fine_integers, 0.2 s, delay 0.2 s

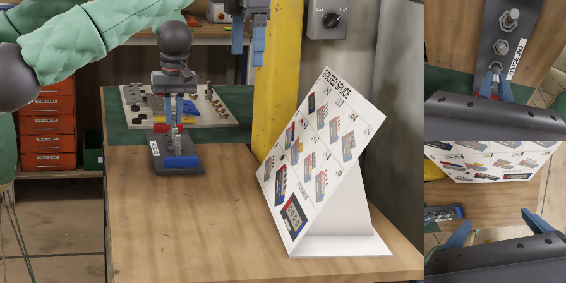R 604 -713 331, 0 0 -100, 0 -100 0, 110. L 563 -289 84, 0 1 -100, -100 9 0, 15. Camera 163 -1978 581, 27 91 -30, 96 -28 3
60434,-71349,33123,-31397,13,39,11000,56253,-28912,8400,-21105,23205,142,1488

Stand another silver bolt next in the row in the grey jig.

60420,-71225,33208,-31394,28,28,11000,56176,-29016,8169,-21115,23222,100,0
